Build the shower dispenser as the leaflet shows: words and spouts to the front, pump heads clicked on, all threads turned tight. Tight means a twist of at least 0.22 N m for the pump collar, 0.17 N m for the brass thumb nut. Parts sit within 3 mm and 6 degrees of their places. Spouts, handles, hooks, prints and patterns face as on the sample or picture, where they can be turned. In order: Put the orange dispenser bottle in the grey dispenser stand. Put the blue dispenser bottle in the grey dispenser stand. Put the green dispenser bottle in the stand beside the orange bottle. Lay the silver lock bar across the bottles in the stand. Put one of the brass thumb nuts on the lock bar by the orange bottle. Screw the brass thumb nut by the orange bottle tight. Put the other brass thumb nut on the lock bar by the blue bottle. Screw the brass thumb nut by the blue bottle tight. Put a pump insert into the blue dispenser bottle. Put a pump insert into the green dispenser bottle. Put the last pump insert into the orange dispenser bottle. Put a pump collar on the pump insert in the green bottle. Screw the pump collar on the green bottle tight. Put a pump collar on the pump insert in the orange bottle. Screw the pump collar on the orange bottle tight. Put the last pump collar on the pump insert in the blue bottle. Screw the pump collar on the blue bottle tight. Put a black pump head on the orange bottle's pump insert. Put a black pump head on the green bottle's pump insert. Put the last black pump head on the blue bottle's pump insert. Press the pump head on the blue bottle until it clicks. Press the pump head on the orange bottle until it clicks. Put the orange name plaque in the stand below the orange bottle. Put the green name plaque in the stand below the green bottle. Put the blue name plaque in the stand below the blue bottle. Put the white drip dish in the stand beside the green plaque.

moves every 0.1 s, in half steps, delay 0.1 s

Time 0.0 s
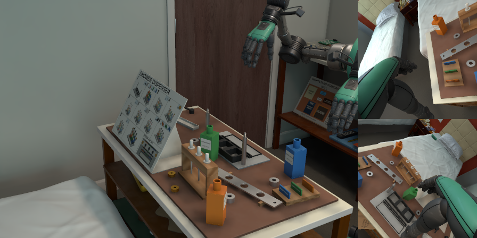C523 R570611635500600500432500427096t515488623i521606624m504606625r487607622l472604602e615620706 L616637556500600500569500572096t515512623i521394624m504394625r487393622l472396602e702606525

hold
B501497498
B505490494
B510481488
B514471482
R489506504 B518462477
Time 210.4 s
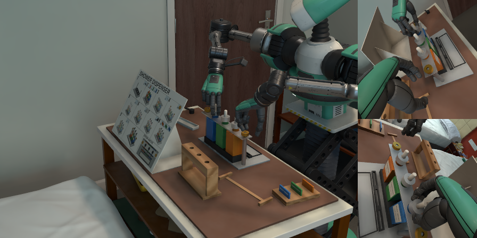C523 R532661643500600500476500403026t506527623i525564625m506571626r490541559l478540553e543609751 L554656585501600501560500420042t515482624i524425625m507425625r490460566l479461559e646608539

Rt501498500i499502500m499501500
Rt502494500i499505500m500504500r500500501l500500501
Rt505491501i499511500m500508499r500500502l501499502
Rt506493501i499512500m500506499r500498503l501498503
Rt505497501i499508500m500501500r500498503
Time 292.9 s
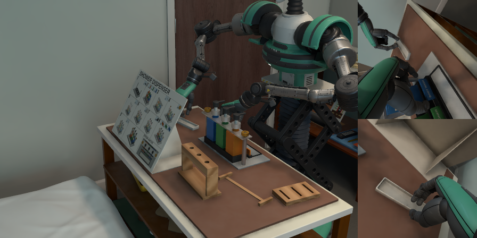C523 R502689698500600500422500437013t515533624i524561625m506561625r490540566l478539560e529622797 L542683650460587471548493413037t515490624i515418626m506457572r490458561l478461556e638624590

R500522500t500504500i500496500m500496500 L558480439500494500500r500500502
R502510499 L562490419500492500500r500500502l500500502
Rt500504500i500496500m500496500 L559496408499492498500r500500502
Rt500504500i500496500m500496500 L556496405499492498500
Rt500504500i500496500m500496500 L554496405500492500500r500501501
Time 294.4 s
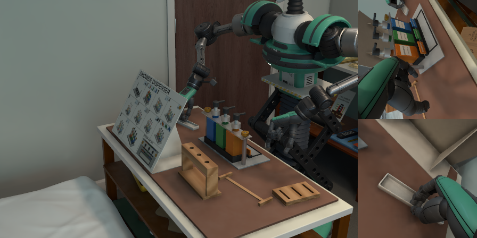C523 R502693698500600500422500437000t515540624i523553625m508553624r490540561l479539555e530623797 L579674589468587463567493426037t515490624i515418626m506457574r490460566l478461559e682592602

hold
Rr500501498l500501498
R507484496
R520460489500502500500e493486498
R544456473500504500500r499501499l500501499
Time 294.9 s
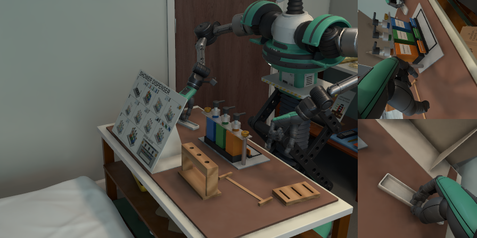C523 R503691698500600500422500438000t515541624i523553625m508553624r491541558l479540552e529621797 L579674589468587462567493426037t515490624i515418626m506457574r490460566l478461559e682592602

R573472458500506500500
R589482449500506500500 L500500500
R592486447500506500500r500501499l500501499
R590486446500508500500e483534426
R590488446500508500500e483534415
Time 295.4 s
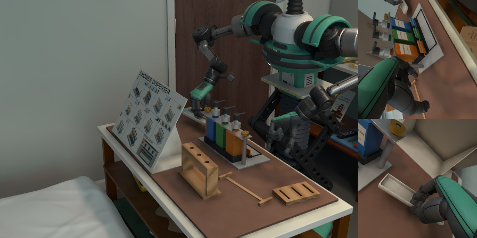C523 R524684686500600499418499442000t515541624i523553625m508553624r490542556l478541551e525629782 L579674589468587462567493426037t515490624i515418626m506457574r490460566l478461559e682592602

R586488441500506500500e490536404
R582492434500506500500e498538396
R575494426500506500500e508536386
R569498421500506500500e518532385
R561500415500506500500e527526386
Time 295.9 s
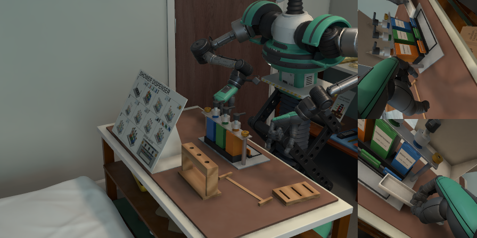C523 R546682668500600499415499448000t515541624i523553625m508553624r490542556l478542550e526638753 L579674589468587462567493426037t515490624i515418626m506457574r490460566l478461559e682592602

R555502411500506500500e534520390
R550504406500506500500e540514395
R543506406498506501500e544508402
R533518424498506501500e542506428
R520532452498504501500t504525488m498488493r500501500e533510458
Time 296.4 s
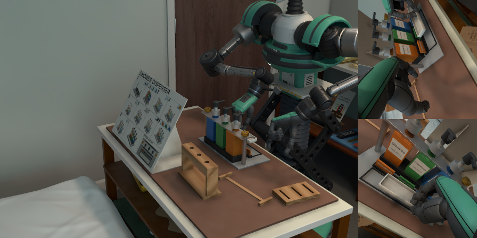C523 R560683644500600499412499453000t515541624i523553625m508553624r490542556l478542550e537642727 L579674589468587462567493426037t515490624i515418626m506457574r490460566l478461559e682592602

R509528476497502499500e517508482
hold
R500502500
hold
hold
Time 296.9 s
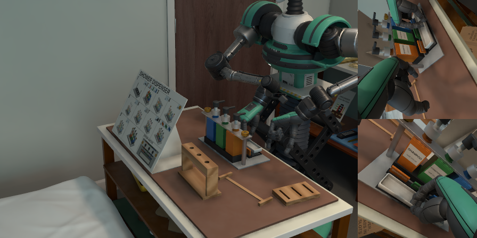C523 R562688639500600499411500455000t516541624i524553625m509553624r490543556l478542550e539643724 L579674589468587462567493426037t515490624i515418626m506457574r490460566l478461559e682592602

hold
R493500498507500489500
R487504494515500481500
R487508494512500484500m496487492
R492510496506500492500
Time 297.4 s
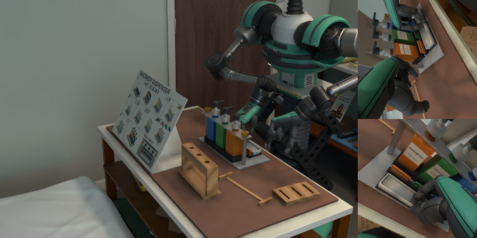C523 R561689638510599506411512455000t516541624i524553625m508553624r490543556l478542550e539643724 L579674589468587462567493426037t515490624i515418626m506457574r490460566l478461559e682592602

R493506498
R495502497m498488493
R493504498499500504500
R496504499496500508500
R500506500494500513500
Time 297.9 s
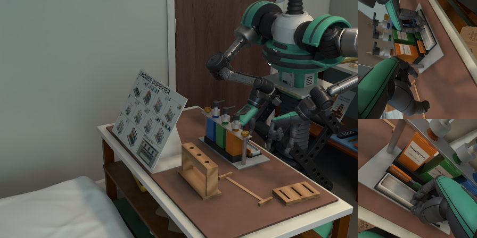C523 R560690638508599505411510455000t515540624i523552625m507553624r490543556l478542550e539643724 L579674589468587462567493426037t515490624i515418626m506457574r490460566l478461559e682592602

R504508501493500517500
R503506501494500513500i498490496m498489494
hold
hold
Rt503520492i498493497m501492496
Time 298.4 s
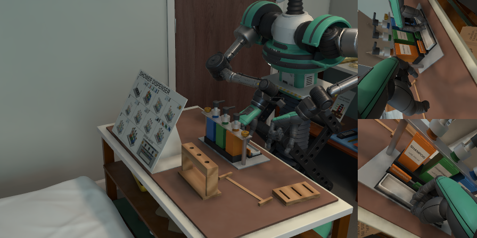C523 R560691638500600501411501454000t515540624i524552625m503552624r490543556l478542550e540644724 L579674589468587462567493426037t515490624i515418626m506457574r490460566l478461559e682592602

Rt501507498i499498499m501497499
Rt500499500i500501500m501500500
Ri500501500m500501500
Rt501499499i500502500m500502499
R500500500t501499499i500503500m500503499
Rt500496499i501507500m500505500r500499501l500499501
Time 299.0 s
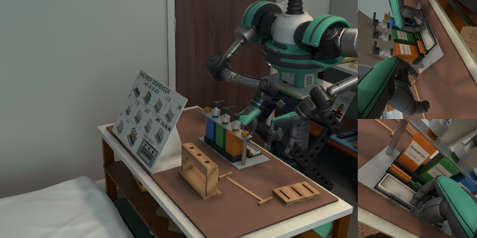C523 R560691638500600501411501454002t515537624i523554624m505554624r490543556l478542550e540644724 L579674589468587462567493426037t515490624i515418626m506457574r490460566l478461559e682592602

Rt500495500i501508501m501505501r500500503l501497503
R500496500t500497501i500508501m501504501r500499504l500499504
R501482502i500506501r500498507l500499503
R499466509t500497501i500505501m501505501l501500505
R496458535t500497500i500502500r500499505l501499504e477486520
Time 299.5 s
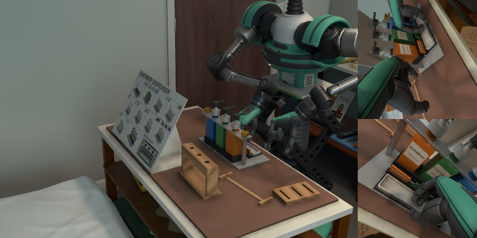C523 R560689638500600501411501454014t515532624i524564625m506560625r490541562l478540555e539643724 L579674589468587462567493426037t515490624i515418626m506457574r490460566l478461559e682592602

R490458562t500497500r500500502l501500504
R478464583502496499500t500493500i500505500m500507500r500500502l500500502
R463474594502490499500t500488500i500511500m500512500r500500501
R453482595500486500500t500489500i500511500m500511500e453480608
R446490593500484500500e458472618
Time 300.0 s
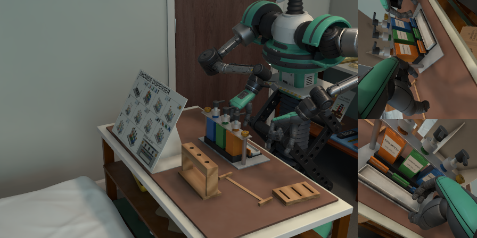C523 R554680658500600501413501450036t515522625i524573625m506573625r490540566l479539559e528639745 L579674589468587462567493426037t515490624i515418626m506457574r490460566l478461559e682592602

R444492594502482499500t500497500i500502500e471468625
R446492589502484499500e483466625
R456494573502488499500e494466607
R469496554500490500500e500472580
R484496528500494500500e501484544
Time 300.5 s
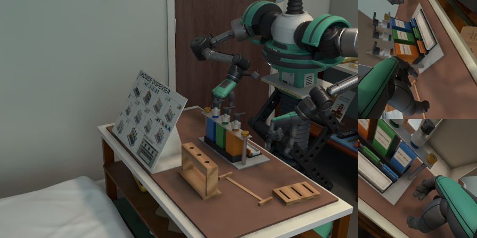C523 R540677680500600501421501439044t515517624i524577625m506577625r490540566l479539559e523631775 L579674589468587462567493426037t515490624i515418626m506457574r490460566l478461559e682592602

hold
hold
R500502500
hold
hold
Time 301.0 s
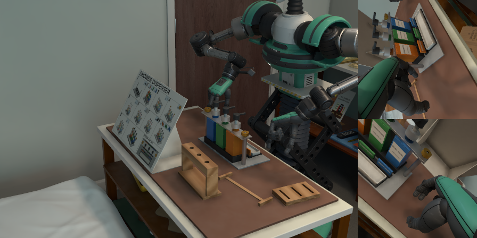C523 R539677682500600501422501437044t515517624i524577625m506577625r490540566l479539559e524630776 L579674589468587462567493426037t515490624i515418626m506457574r490460566l478461559e682592602

hold
hold
hold
hold
hold
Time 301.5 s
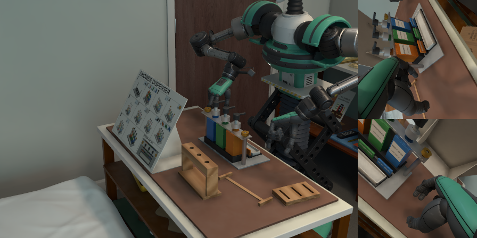C523 R539677682500600501422501437044t515517624i524577625m506577625r490540566l479539559e524630776 L579674589468587462567493426037t515490624i515418626m506457574r490460566l478461559e682592602

hold
hold
hold
hold
hold
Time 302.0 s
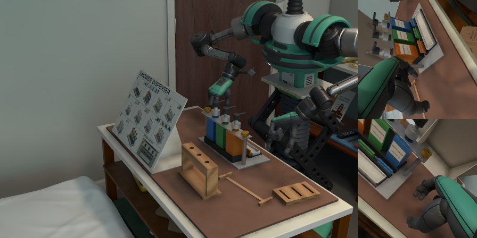C523 R539677682500600501422501437044t515517624i524577625m506577625r490540566l479539559e524630776 L579674589468587462567493426037t515490624i515418626m506457574r490460566l478461559e682592602

done
